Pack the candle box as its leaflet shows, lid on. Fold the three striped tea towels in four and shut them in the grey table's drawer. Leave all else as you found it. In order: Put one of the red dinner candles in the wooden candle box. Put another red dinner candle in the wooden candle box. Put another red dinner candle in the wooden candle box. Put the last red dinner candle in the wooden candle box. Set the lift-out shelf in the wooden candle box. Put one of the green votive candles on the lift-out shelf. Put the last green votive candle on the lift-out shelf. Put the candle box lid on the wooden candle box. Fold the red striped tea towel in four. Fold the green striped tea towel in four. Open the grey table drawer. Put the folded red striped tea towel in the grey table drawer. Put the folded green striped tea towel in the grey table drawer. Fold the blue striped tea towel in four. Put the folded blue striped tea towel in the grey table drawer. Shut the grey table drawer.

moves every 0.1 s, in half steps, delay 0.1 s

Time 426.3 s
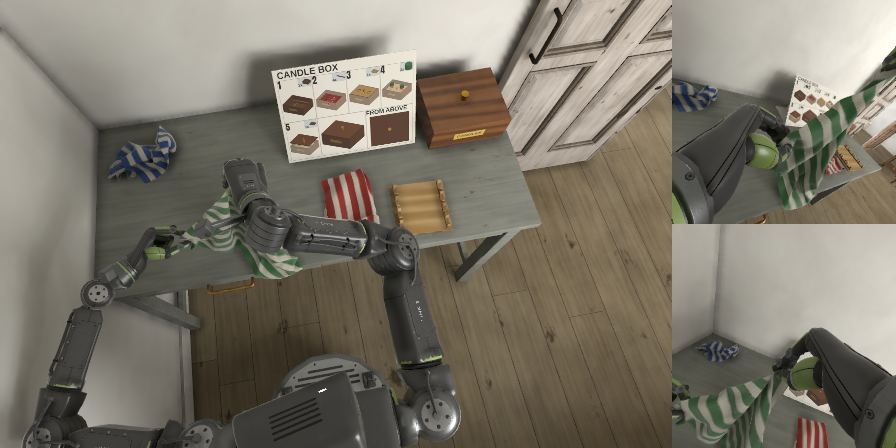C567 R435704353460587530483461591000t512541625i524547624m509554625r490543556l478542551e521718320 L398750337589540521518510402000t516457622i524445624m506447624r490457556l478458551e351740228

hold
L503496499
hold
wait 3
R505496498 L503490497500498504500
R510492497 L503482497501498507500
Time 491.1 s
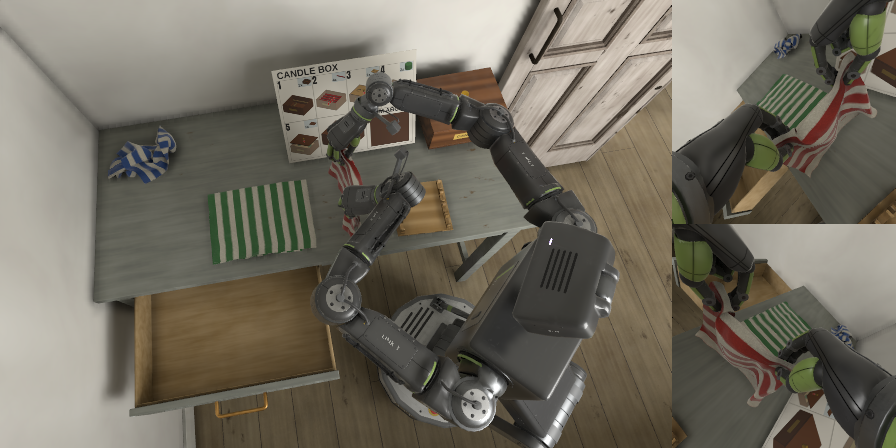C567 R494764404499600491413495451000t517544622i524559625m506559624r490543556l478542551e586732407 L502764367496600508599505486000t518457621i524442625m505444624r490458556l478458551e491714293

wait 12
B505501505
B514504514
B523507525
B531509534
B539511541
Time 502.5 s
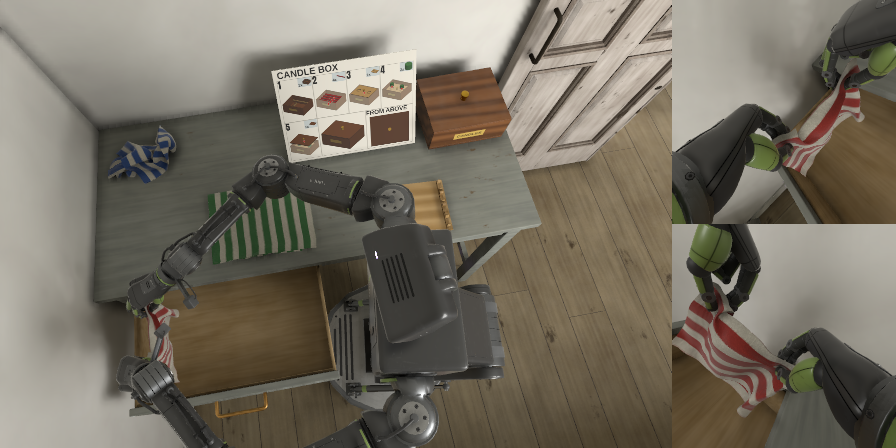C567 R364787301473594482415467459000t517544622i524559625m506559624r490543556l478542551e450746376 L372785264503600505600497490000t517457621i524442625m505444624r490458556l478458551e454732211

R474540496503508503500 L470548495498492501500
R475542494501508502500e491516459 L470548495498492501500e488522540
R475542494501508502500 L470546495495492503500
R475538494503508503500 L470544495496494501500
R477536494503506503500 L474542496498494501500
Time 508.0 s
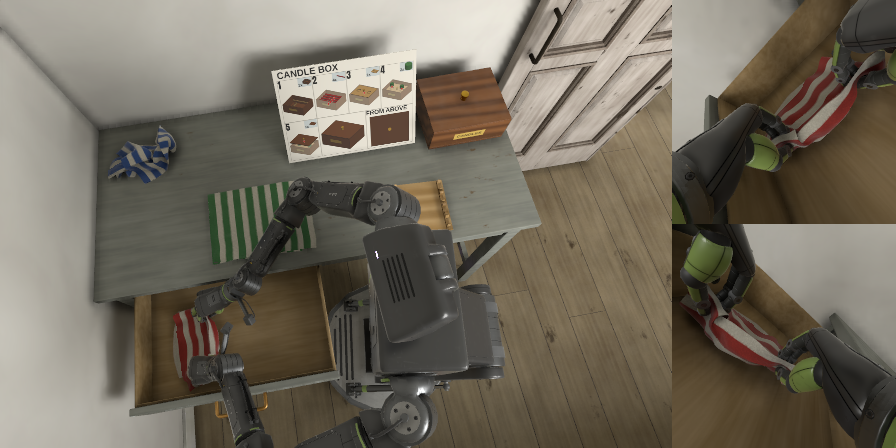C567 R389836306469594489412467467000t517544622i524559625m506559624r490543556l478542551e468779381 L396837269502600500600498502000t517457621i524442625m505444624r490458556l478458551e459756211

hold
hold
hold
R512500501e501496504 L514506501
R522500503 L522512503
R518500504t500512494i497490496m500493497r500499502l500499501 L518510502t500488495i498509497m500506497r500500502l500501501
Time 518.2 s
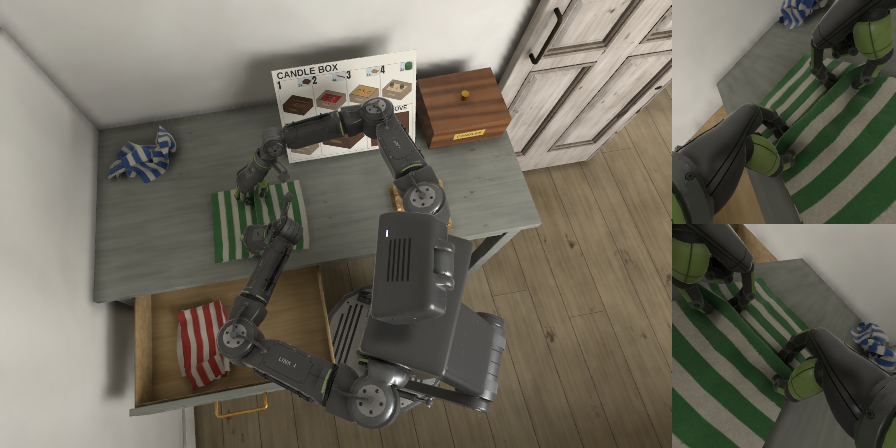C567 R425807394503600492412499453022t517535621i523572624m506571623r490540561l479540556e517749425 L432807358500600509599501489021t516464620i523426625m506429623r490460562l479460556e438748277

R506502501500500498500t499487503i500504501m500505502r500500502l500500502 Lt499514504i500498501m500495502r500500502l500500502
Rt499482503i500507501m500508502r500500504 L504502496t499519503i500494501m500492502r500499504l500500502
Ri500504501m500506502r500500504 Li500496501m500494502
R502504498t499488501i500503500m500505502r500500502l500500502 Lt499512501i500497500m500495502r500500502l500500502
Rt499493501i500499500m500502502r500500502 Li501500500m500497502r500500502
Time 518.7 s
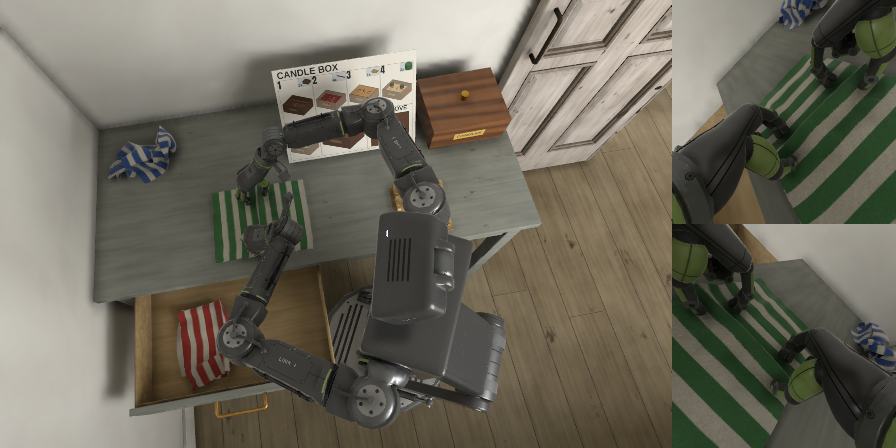C567 R426807394503600492412499453041t516520624i524577626m506575624r490540565l479540557e518749425 L433807358500600509599501489041t515481624i523424625m506426624r490459565l478460557e438748277

hold
Rt500501500i500496500m500499501l500499501 Lt500501500l501501501
R504506498t500511499i500496500m500497500r500500499l500499500 Lt501489499i499504500m500502500r500500499l501500500
Rt501522496i499492499m500492498r500500497l500500498 L502506498t502479496i499509498m500507498r500500497l500500498
Rt502531492i499487497m500487496l501500497 Lt502470492i498514497m499512497l501500497
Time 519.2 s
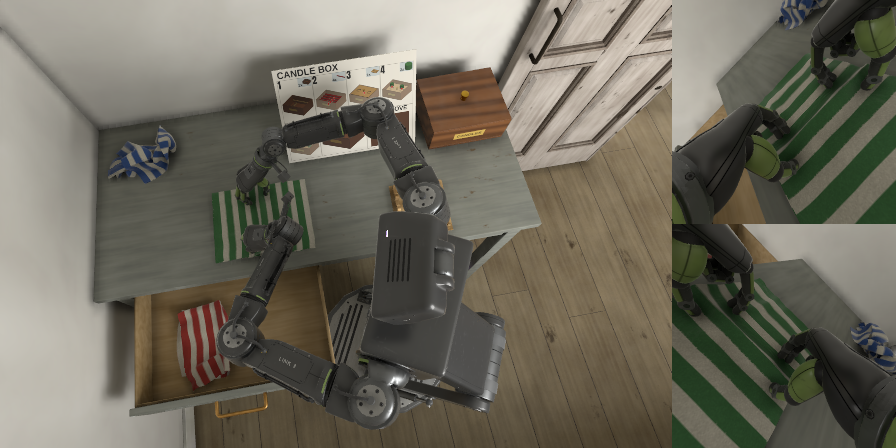C567 R425807394503600492412499453031t515525624i523572625m506572624r490540565l478539558e517749425 L433807358500600509599501489033t516475623i524427625m507428624r490460565l479461559e438748277

Rt502525492i499487497m500487497r500500497 L502504498502500498500t502475492i499513497m499512497r500500497l501500497
R504502500500500498500t501513496r500500497l501501498 Lt501485495i499510498m499510498r500500497
Rt500500501i500495500m500497501r500500497l500500498 Lt500496500i500506500m500506500r500500497l500500498
R504500498500500498500t499495503i500498500m500499501r500500497l500500498 L504500496500500500500t499501502i500504500r500500497l500500498
R504502498t499494503i500499500l500500498 Lt499503503m500502501r500500497l500500498
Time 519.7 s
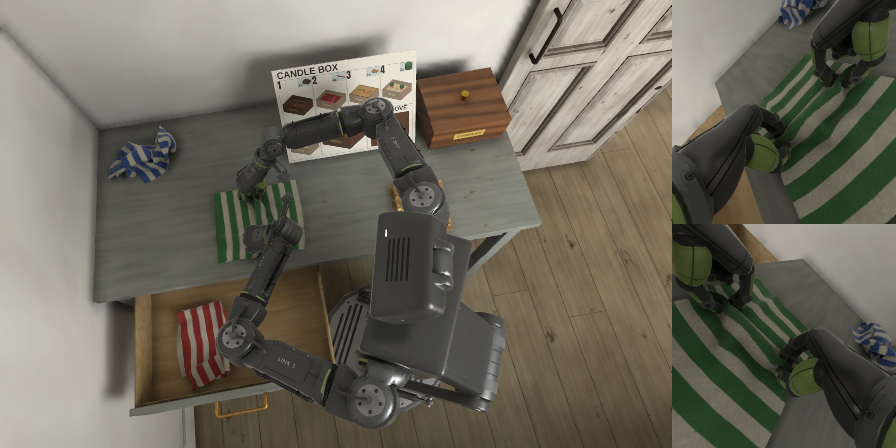C567 R426807394504600491412499453003t517543620i523561624m506561623r490540561l479540555e517749425 L432807358501600510599501489002t517456619i523438624m506439623r490460560l479461555e438748277

Rt499493503i500501501m500501502r499500500l501500500 Lt499504503i500502500l500499498
Rt499492503i500502501m500503502r500500502l501499502 L502502498t499504502i500501501m500501501r500500498l500500498
Rt499490503i501503502m500504503r500501505l500499506 Lt499505502i500499501m500499502r500500501l500500501
Rt499495502i501503501m500504502r500500505 L504502498t499508503i501495502m500495503r500500508l500501507
R504504498500500498500t499501500i500501500m500501501l500500503 Lt499510503i501497502m500497503r500500505l500501505
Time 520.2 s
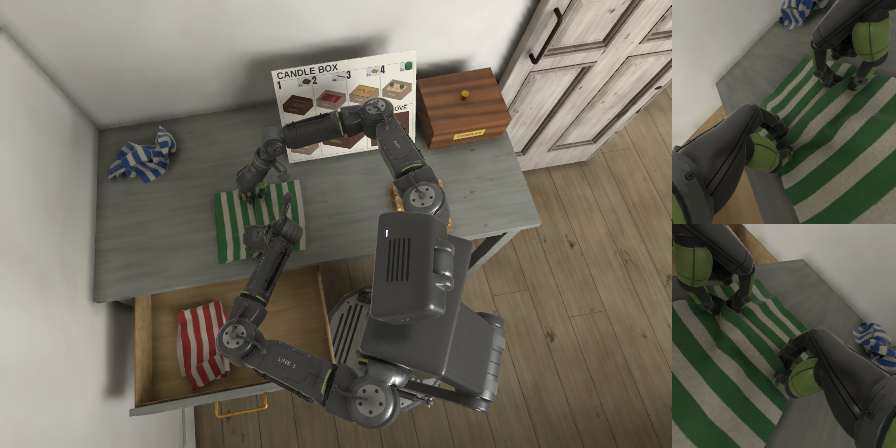C567 R426807394504600491412499453014t516533624i524563625m506562624r490540564l479539559e517749425 L432807358500600510599501489008t515462623i523439625m506439623r490460561l479461555e438748277

Rt500508498i500497499m500498500r500500499l500501498 Lt500506502i501498501m500496502r500500505l500500505
Rt501514496i499494499m500495499r500500497 Lt500497499i500502499m500500501l500500501
Rt502519492i499491497m500492497l501500497 L502504498502500498500t501489497i499505498m500503499r500499499l501499499
Rt502519492i498490497m499491497r500500497l501501498 Lt502483495i499508498m500506498r500500497l501500497
Rt502517493i499490497m499492497r500500497l501501498 L502504498t503479491i498510496m500509496
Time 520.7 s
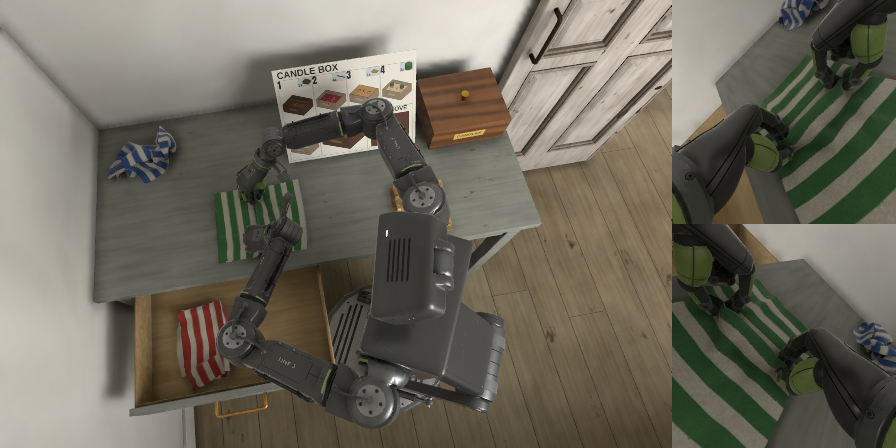C567 R425807393504599491412499453000t516543621i523559624m506558623r490540562l479540556e517749425 L432807358501599510599500489003t516459622i523441624m506441623r490460564l479460557e438748276

Rt502517492l500500498 Lt502480491i499510497m500509497r500500497l500500498
R504502500500500498500t502518492m500491497r500500497l500500498 Lt503480491m499509497r500500497l500500498
Rt502519491i498489496l500500498 L502502498i499510497l500499498
Rm500490496r500501498l500501498 Lt503479490i498511496r500500497l501499498
Ri498488496r500501498l500501498 Lm500509496l500499498
Lr499499497l500499498
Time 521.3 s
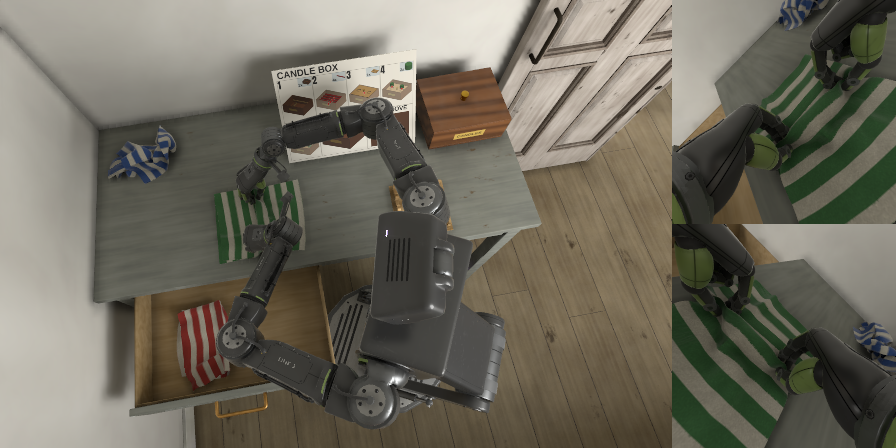C567 R426807393504599490412499453000t517543622i524559625m507557623r491541557l478541552e517749425 L432807358501599511599500489001t516458622i523442625m506443623r491460558l479460553e438749277

Rr499501499l500501499 Ll500499498
Rt502520491m499490496 Li498512496
Rr499502499 Lr500499499l500499499
Lr500498499
R504504498 Lt503478490m499510496
Ri498487495m499489495
hold
Li498512495
R504502498t501521490 L502502498
R504500498 L502498498
R504494498 L502492498
R504482498 L502482498
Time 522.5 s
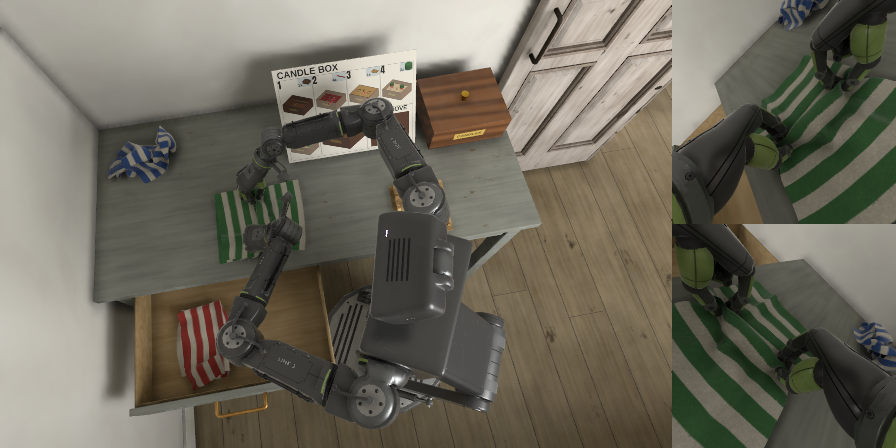C567 R426807393505599490412500453000t517543622i525559625m507557624r490543556l478542551e517749425 L433807359501599510599500489000t516458623i523442625m506443624r490457556l478458551e438748277

R502468498 L502470498
R502460496 L502462498
R502458496 L502458498
R502460496 L500460498
R502466498 L500466498
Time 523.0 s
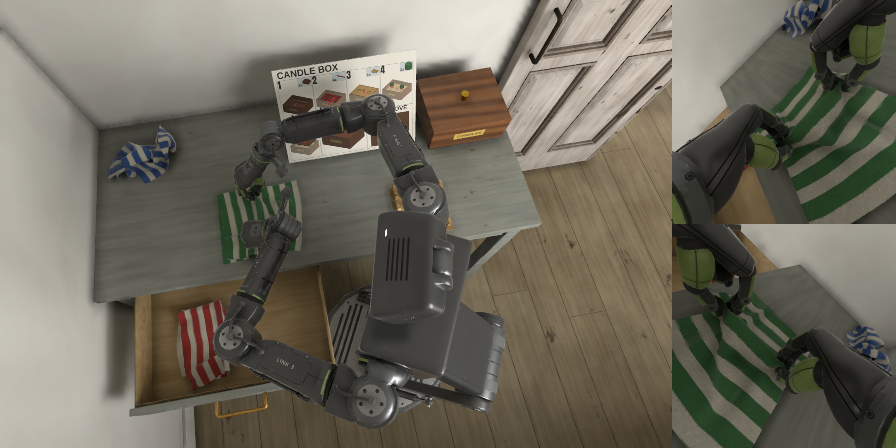C567 R426797393505599490412500453000t517543622i525559625m507557624r490543556l478542551e518745426 L433797359501599511599500489000t516458623i523442625m506443624r490457556l478458551e437744276

R502476498 L502476498e498482502
R500484498 L502484498
R500490498
hold
hold
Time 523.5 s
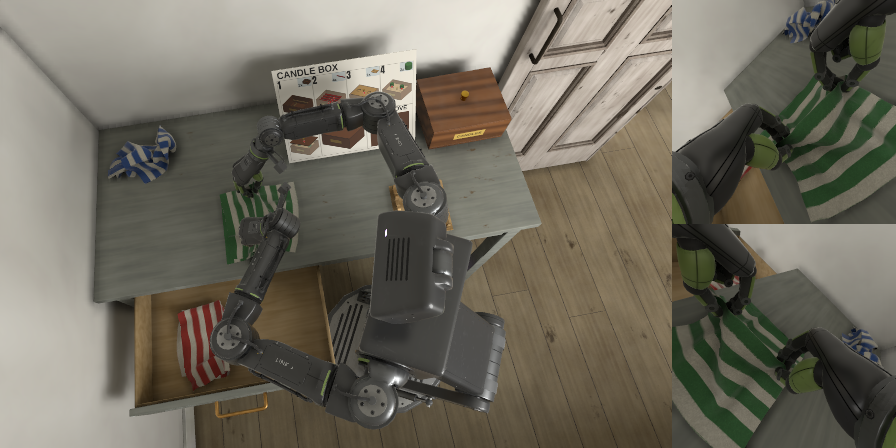C567 R426794393505599490412500453000t517543622i525559625m507557624r490543556l478542551e518744426 L433794359501599510599500489000t516458623i523442625m506443624r490457556l478458551e437741276

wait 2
R502492498 L502492498
R502486498 L502486498
R502474498 L502474498
R502462496 L500462498
R502452496 L500454496m499511495
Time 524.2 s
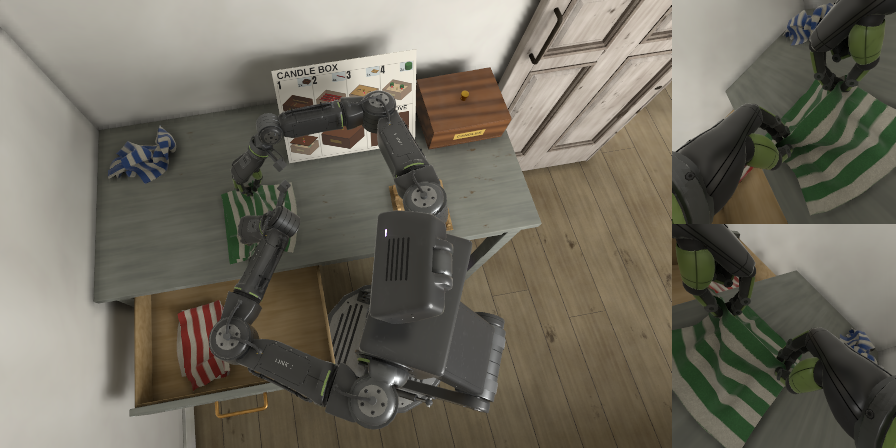C567 R426789393505599490412500453000t517543622i525559625m507557624r490543556l478542551e518743426 L433789359501599511599500489000t516458623i523442625m506443624r490457556l478458551e436739276

R502450496 L502450496
R501448494 L501448494
R503448492e494476501 L503448492
R503450488e498486500 L503450488e497468492
R504450483e492480499 L502450484
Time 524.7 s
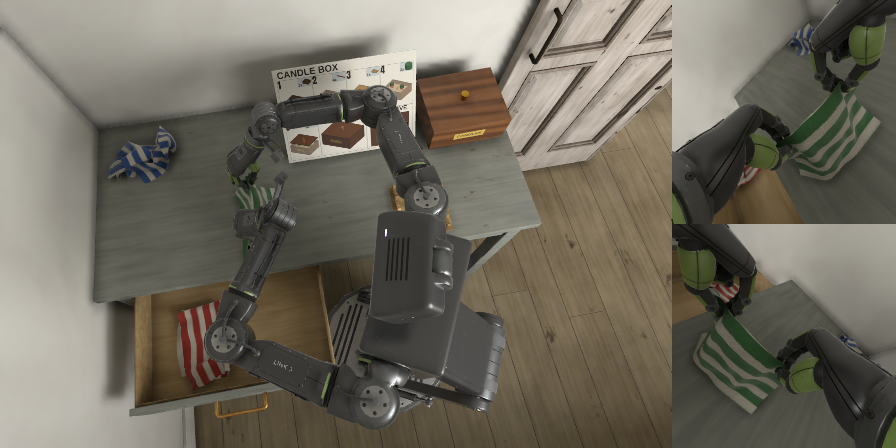C567 R426775392505599490412500453000t517543622i525559625m507557624r490543556l478542551e517738427 L433775357501599511599500489000t516458623i523442625m506443624r490457556l478458551e436732275

R504452479 L504452479
R504450479 L506452477
R504458479 L504458479
R504462481 L504464483e499468488
R503472486 L503474486e501464492
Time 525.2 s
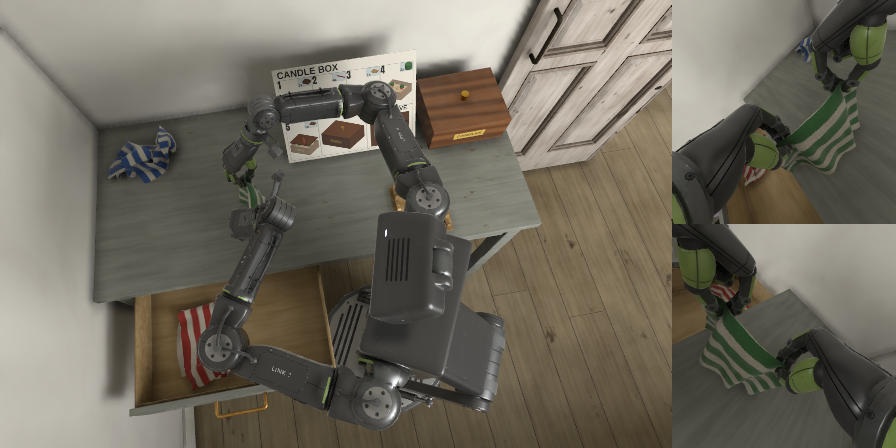C567 R427764387505599490412500453000t517543622i525559625m507557624r490543556l478542551e515733426 L434764352501599511599500489000t516458623i523442625m506443624r490457556l478458551e435724271

R503482492 L501482490e501474494
Le502486500
L502496498
hold
hold
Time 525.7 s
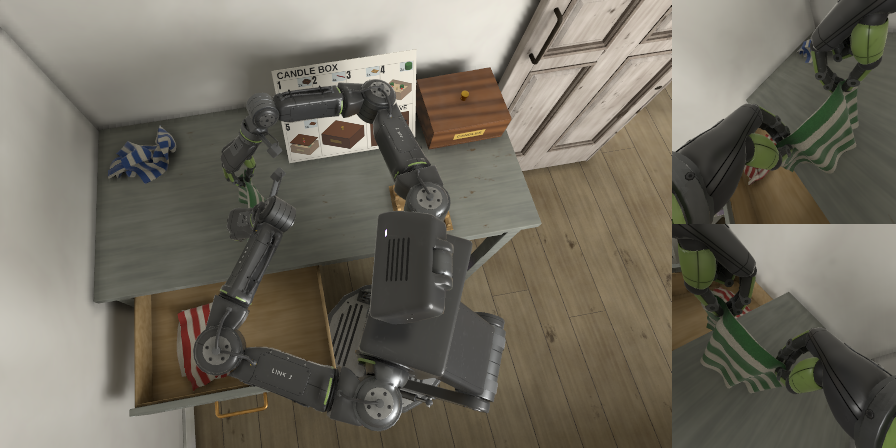C567 R427762386505599490412500453000t517543622i525559625m507557624r490543556l478542551e515732426 L434762352502599511599500489000t516458623i523442625m506443624r490457556l478458551e435720270

hold
hold
hold
L502496496
hold
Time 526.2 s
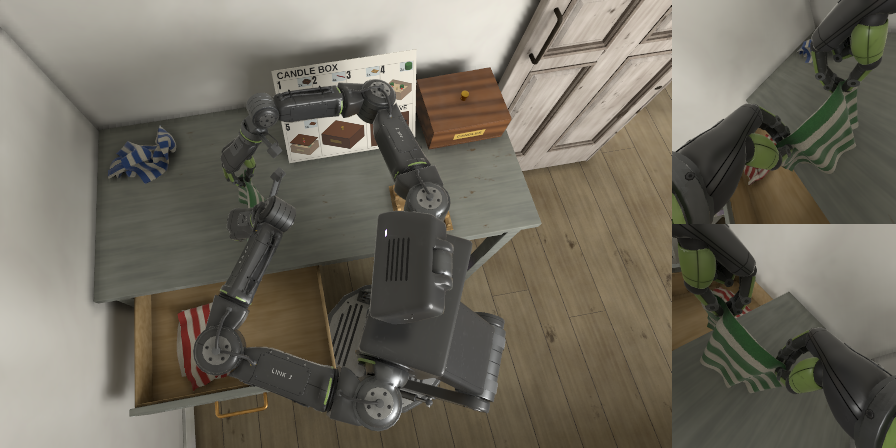C567 R427762386505599490412500453000t517543622i525559625m507557624r490543556l478542551e515732426 L434762351502599511599500489000t516458623i523442625m506443624r490457556l478458551e435720270

hold
hold
hold
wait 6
B498499502
B489496510
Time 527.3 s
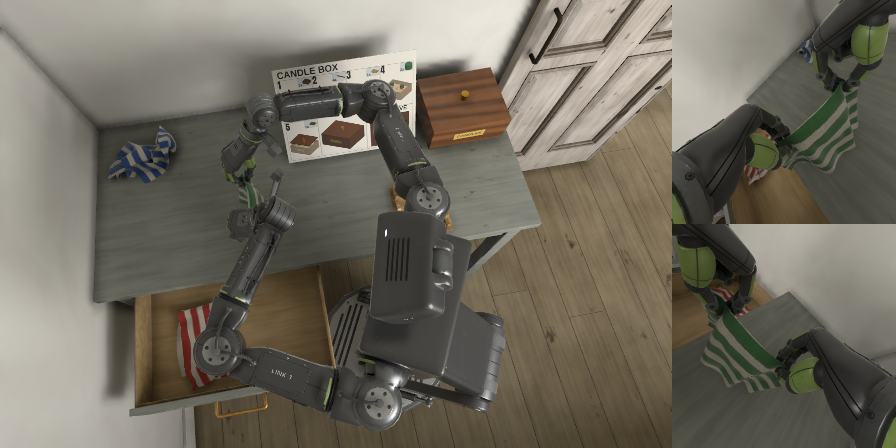C567 R427762386505599490412500453000t517543622i525559625m507557624r490543556l478542551e515732426 L434762351502599511599500489000t516458623i523442625m506443624r490457556l478458551e435720270

B475492522
R510492495 B462487534
B454483541
B451482544
B455484540
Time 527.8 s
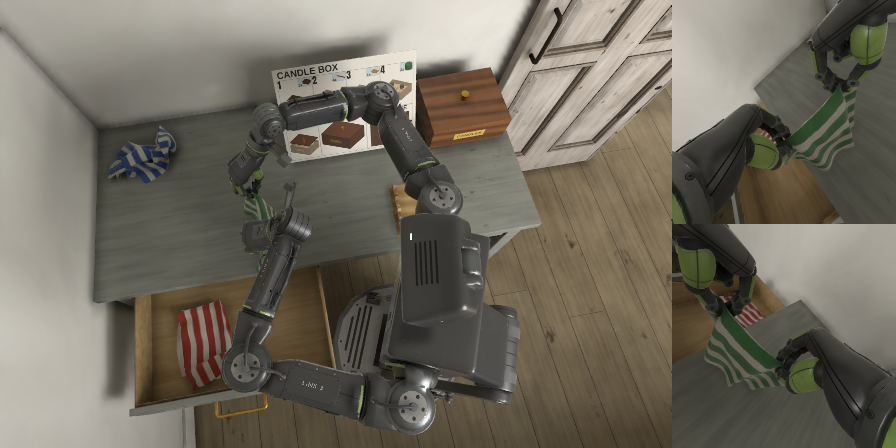C567 R438761374506599491418500443000t517543622i525559625m507557624r490543556l478542551e521732424 L448761340500599511600500500000t515458623i523442625m506443624r490457556l478458551e461720259

L492504498500500500500 B465488532
B479492520
hold
L490502497
hold
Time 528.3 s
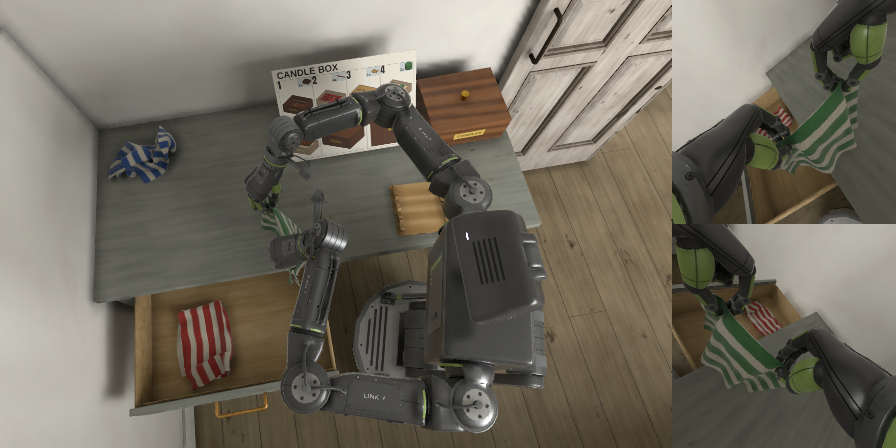C567 R445762367507599492423500437000t517543622i525559625m507556624r490543556l478542551e522732423 L458761334499599511600500508000t515458623i523442625m506443624r490457556l478458551e475721254

hold
L510494499
hold
hold
hold
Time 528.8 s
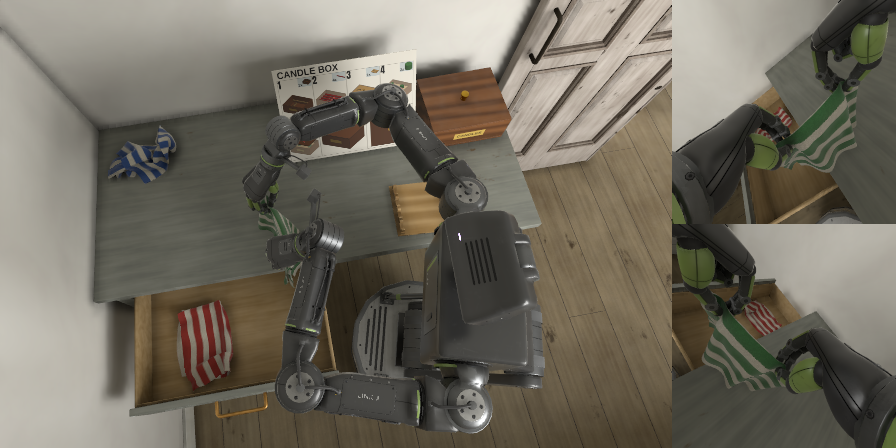C567 R445761367507599492422500437000t517543622i525559625m507556624r490543556l478542551e523732423 L458761334499599511600500508000t515458623i523442625m506443624r490457556l478458551e474720255

hold
hold
hold
hold
hold
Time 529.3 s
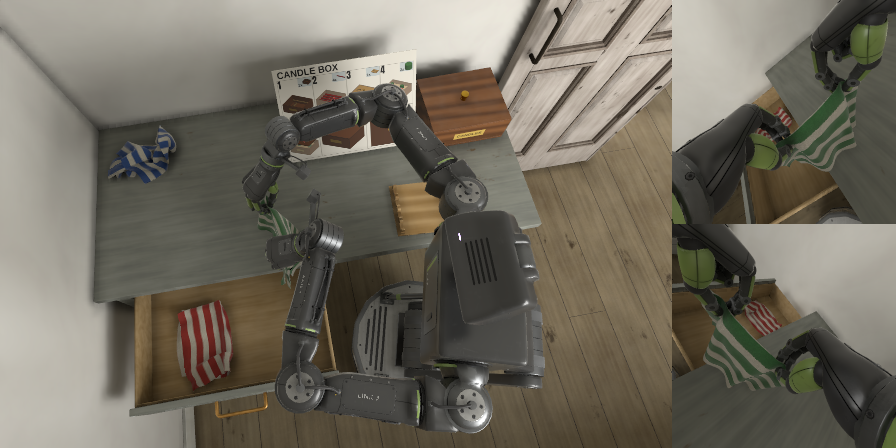C567 R444762367507599492423500437000t517543622i525559625m507556624r490543556l478542551e523732423 L457762334499599511600500508000t515458623i523442625m506443624r490457556l478458551e474720254

hold
hold
hold
hold
hold
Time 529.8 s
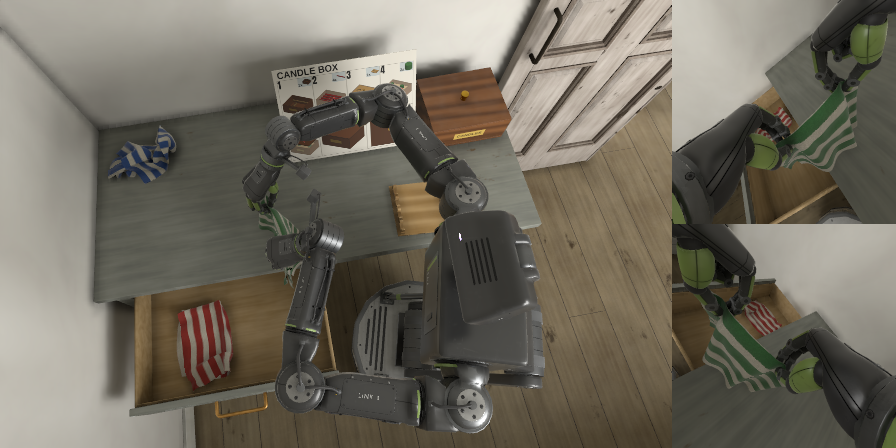C567 R444762367507599492423500437000t517543622i525559625m507556624r490543556l478542551e523732423 L457762334499599511600500508000t515458623i523442625m506443624r490457556l478458551e474720254

hold
hold
hold
hold
hold
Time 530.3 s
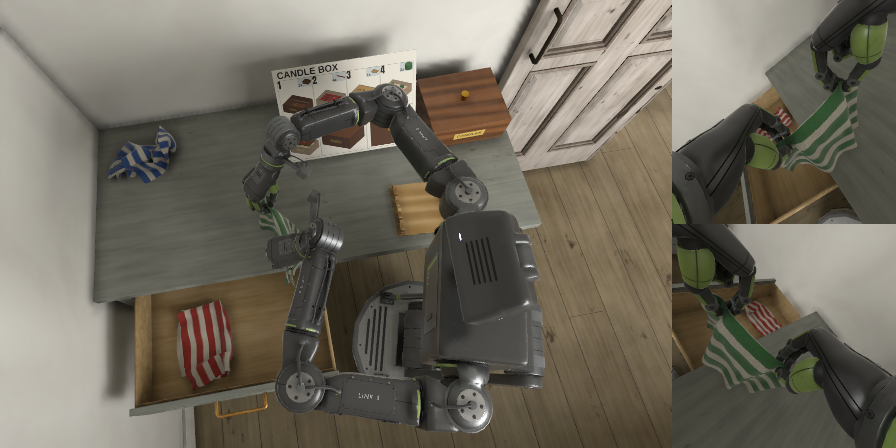C567 R444762367507599492423500437000t517543622i525559625m507556624r490543556l478542551e523732423 L458762334499599511600500508000t515458623i523442625m506443624r490457556l478458551e474720254

hold
hold
hold
R503498492 L503498492
R505498484500502500500 L503498484500502498500
